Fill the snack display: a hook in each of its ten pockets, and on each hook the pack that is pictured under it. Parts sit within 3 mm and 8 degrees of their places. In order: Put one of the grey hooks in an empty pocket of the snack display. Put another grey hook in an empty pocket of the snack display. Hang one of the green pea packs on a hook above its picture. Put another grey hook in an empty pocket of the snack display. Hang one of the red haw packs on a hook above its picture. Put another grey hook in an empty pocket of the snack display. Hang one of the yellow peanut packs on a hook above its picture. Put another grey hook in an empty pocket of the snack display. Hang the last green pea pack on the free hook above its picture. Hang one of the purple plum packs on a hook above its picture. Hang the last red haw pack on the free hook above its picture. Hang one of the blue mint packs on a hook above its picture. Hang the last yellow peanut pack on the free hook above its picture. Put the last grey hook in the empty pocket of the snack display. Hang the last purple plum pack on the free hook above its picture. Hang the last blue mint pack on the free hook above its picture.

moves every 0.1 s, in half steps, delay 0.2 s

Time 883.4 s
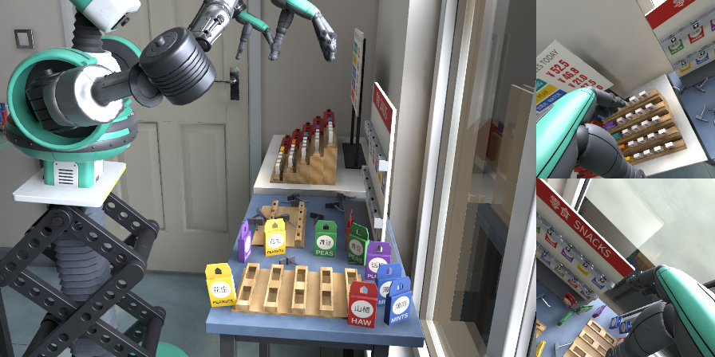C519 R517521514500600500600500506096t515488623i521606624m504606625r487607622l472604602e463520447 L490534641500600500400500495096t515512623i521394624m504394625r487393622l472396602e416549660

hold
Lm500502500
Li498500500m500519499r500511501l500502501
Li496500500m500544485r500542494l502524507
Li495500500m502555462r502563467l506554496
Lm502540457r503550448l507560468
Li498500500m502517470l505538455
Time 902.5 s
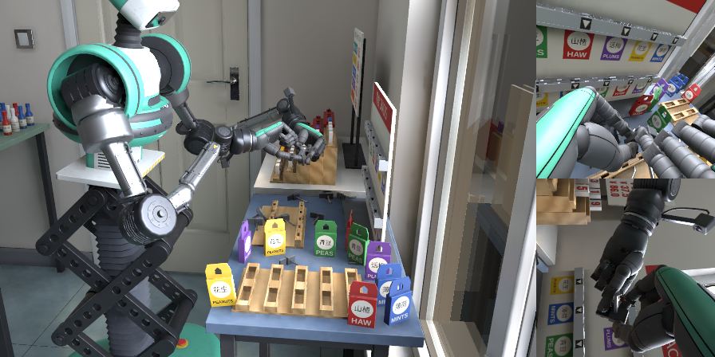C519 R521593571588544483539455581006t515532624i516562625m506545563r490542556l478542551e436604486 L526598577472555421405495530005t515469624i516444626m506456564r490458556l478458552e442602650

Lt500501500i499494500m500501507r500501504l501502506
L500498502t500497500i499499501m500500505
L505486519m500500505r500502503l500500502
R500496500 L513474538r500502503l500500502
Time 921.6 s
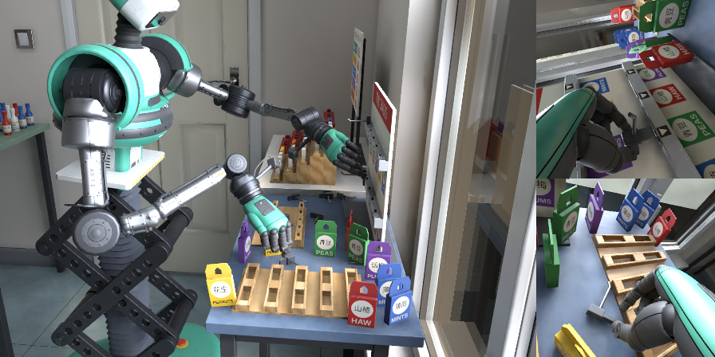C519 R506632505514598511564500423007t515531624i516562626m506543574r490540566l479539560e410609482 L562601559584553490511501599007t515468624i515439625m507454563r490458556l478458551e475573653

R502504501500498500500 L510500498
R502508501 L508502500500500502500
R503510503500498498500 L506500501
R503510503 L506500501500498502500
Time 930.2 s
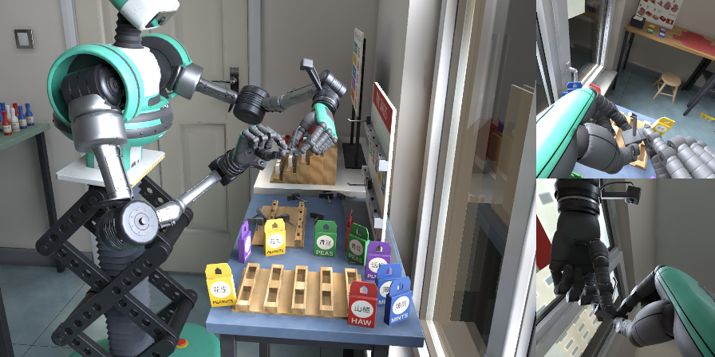C519 R507573515562501421513401509000t516538624i517553626m506545563r490543555l478542551e427605480 L515574519431565468455497589006t515469624i515439625m506456571r490460563l479461557e487568617

Lm500500497l500500498
Lm500500497r500500497l500500498
hold
Rt502509497i501491497 Lm500500497r500499497l500499498
Rt501504499i500496499
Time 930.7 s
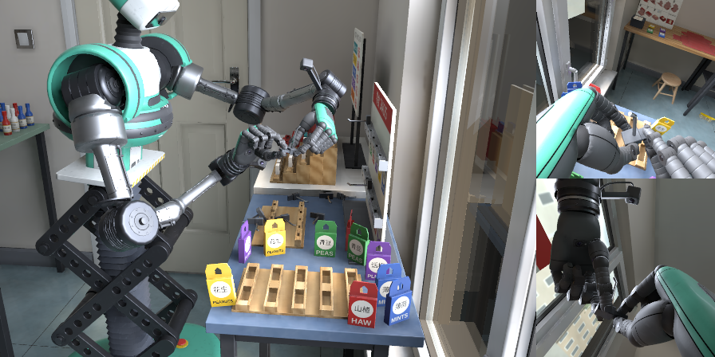C519 R507573515562501421513401509000t516538624i517553626m506545563r490543555l478542551e427605480 L515574519431565468455497589007t515469624i515439625m507456567r490460559l479460553e487568617

Rt500499500i500501500 Lm500500497l500499498
hold
Rt500498500i500502500 Lm500499498r499499499l500499499
Rt500498500i500502500
Rt501496500i500504500
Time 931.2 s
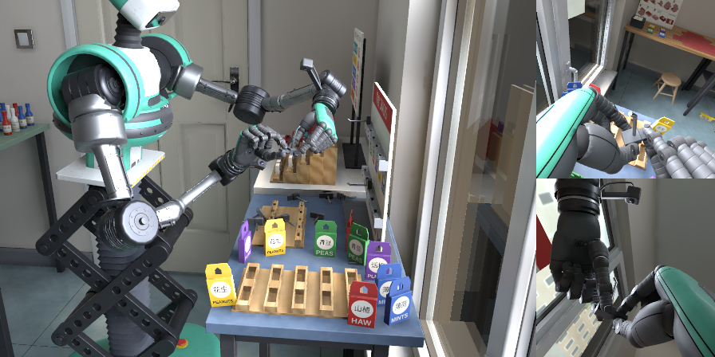C519 R507573515562501421513401509000t515536624i517554626m506545563r490543555l478542551e427605480 L515574519431565468455497589007t515469624i515439625m507455564r490459557l478459551e487568617

Rt500493500i499509500m500498503r500498504l501498503 Lr500498499l500499500
Rt500495500m500499504l500499503
Rm500500505r500498507l501498505
Rm500500504r500500504l500499503
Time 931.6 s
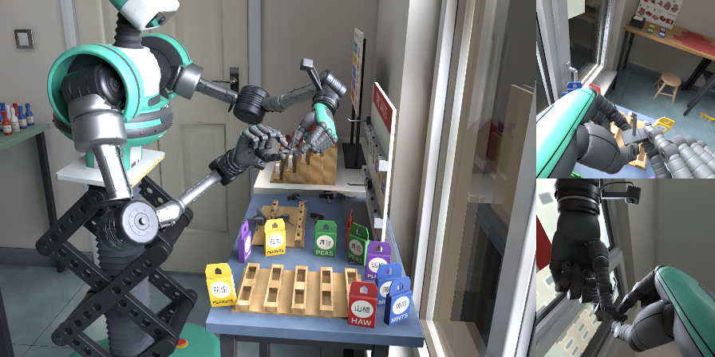C519 R507573515562501421513401509008t515530624i516562626m506544565r490541559l478540553e427605480 L515574519431565468455497589007t515469624i515439625m507455563r490457556l478458551e487568617

Rm500498505r500500502
Rm500498504r500500502l500500502
R490498511498500500500m500499503
R480500526498498500500m500500502r500500502
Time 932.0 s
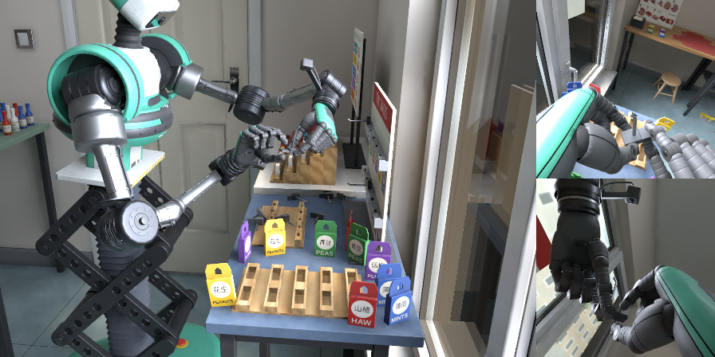C519 R507573515562501421513401509009t515529624i516564626m506542571r490541563l478539557e427605480 L515574519431565468455497589007t515469624i515439625m507455563r490457556l478458551e487568617

R473508548490486502500m500501502r500500502l501500502 L507496511502502493500
R475520564482472502500 L517494527504504483500
R485532572474462502500 L529488544505506470500e510474531
R497538573470458503500 L537486559506510459500
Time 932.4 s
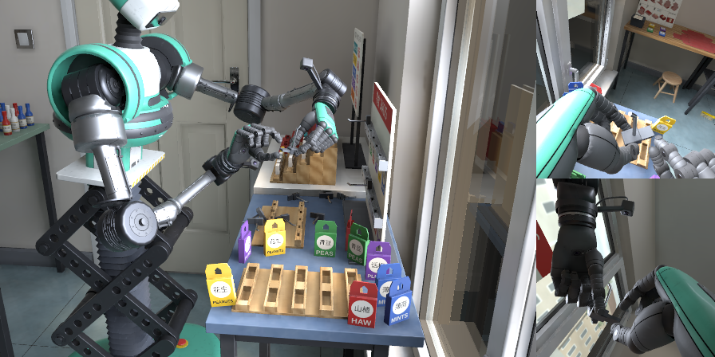C519 R502576526571495430512403519010t515529624i516564626m506543574r490541565l479539559e425606480 L518574522436571470457499590007t515469624i515439625m507455563r490457556l478458551e488567618

R505542571468456504500 L543482566508512451500
R508544566468454504500e514476464 L541484566509514446500
R507544562468454506500 L539484565511514444500
R506542558468454506500 L538486563511514444500
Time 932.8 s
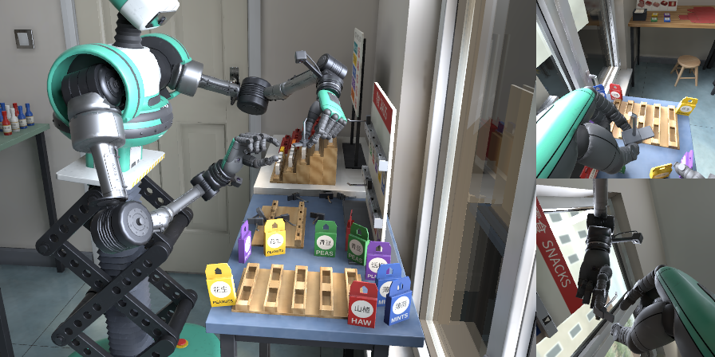C519 R504584541589485456505410543010t515529624i516564626m506543574r490541566l479539559e426603474 L527571535462590479465507593007t515469624i515439625m507455563r490457556l478458551e489562627

R504542557468454506500 L536488561509514444500
R506542556467454508500 L535488559509514444500
R506540556464456513500 L533488558509512444500
R505536554463458515500 L533490558509514446500
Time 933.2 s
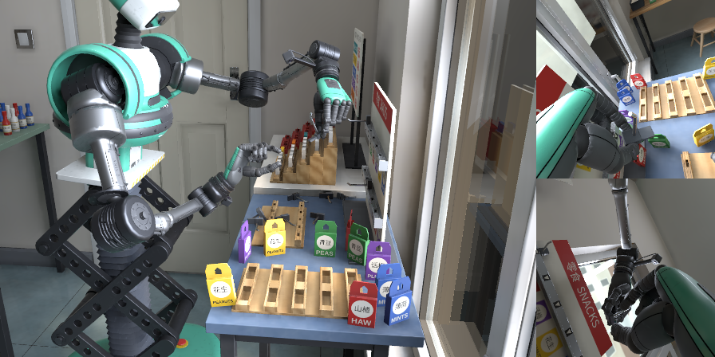C519 R505592554598483489494422562010t515529624i516564626m506543574r490541566l479539559e429597468 L536569548499599487478512597007t515469624i515439625m507455563r490457556l478458551e488559637

R503536553463460515500 L533492558509514446500
R503536555463460515500 L535492559511514444500
R503536555461460518500 L535494559511512444500
R505534554461460518500 L538494561509512444500
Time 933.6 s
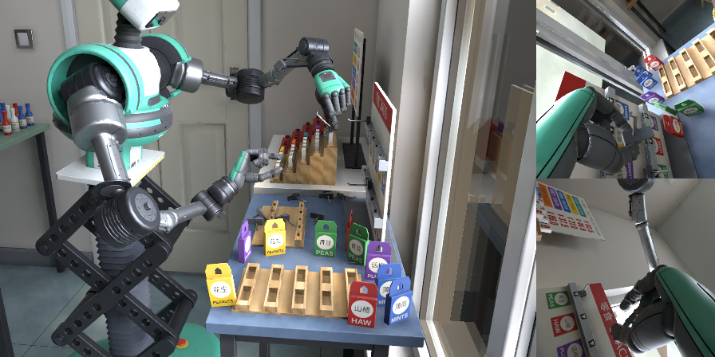C519 R506600566598495518482439577010t515529624i516564626m506543574r490541566l479539559e434591463 L544567560537593493492511599007t515469624i515439625m507455563r490457556l478458551e484559647

R506536556461460518500 L542496562509514444500e465504558
R506534558461462518500 L546498563509514446500
R506534556460466520500 L551502555508512451500
R507534554460474520500e536490522 L555502548507512453500
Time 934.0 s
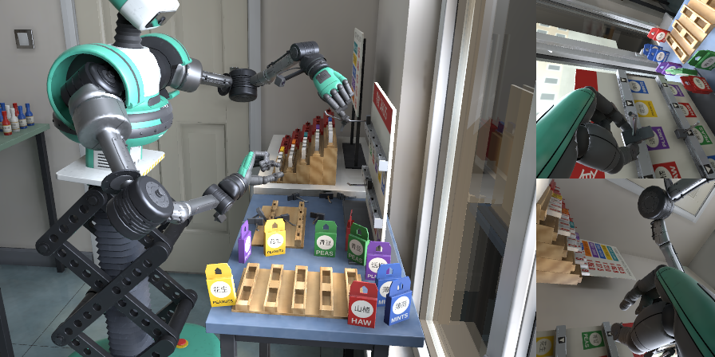C519 R507608577591512539470455584010t515529624i516564626m506543574r490541566l479539559e442586462 L552566571565575494503506600007t515469624i515439625m507455563r490457556l478458551e477560659

R505528552464478519500 L552504535507510461500
R500522549469478518500 L542506519504506476500
R500522543473480515500 L532506504501502489500
R505528538473484515500 L526506498501502494500
